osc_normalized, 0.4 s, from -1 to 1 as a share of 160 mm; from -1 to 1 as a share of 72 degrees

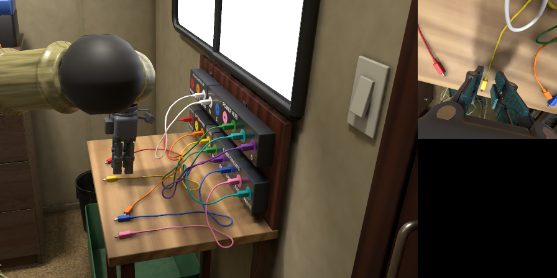R 513 -303 808, -7 3 -100, -38 -92 0, 26. Camera -18 -1250 1366, 60 69 -41, 76 -65 4

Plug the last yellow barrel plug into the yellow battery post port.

[-0.004, 0.007, -0.081, -0.005, 0.005, -0.006, 0.66]
